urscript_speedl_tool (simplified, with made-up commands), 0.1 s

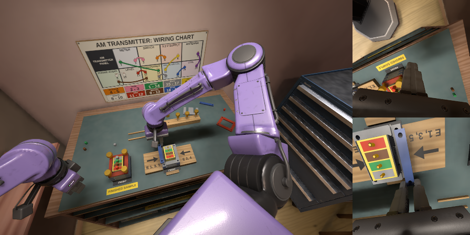R -85 584 361, 0 100 0, -97 0 -24, 15. L -324 501 137, 0 100 0, -92 0 38, 0. Base. Head -43 48. Camera 663, 0 74 67, 100 0 0

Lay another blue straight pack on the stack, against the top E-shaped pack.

right: speedl(in_tool([0.002, -0.012, 0.025, 0.00, 0.00, 0.00]), a=5)
right: rq_move(255)
left: speedl(in_tool([0.000, 0.000, 0.000, 0.00, 0.00, 0.00]), a=5)
left: rq_move(255)
set_base([0.000, 0.000, 0.00])
set_head([0.00, 0.00])
